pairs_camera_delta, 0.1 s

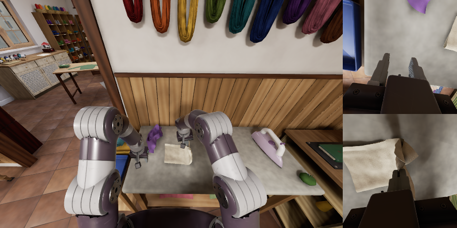R 101 198 769, 19 67 71, 98 -15 -12, 3. L -179 284 706, -1 72 70, 100 0 1, 43. Base. Camera 1626, 1 -78 -63

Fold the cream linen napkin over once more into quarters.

R: position x=-29 y=+5 z=+6 rotation rx=-0.1 ry=+1.3 rz=-1.6 grip=+1 | L: position x=+0 y=+0 z=+0 rotation rx=+0.0 ry=+0.0 rz=+0.0 | base forward=+0 left=+0 turn_left=+0.0
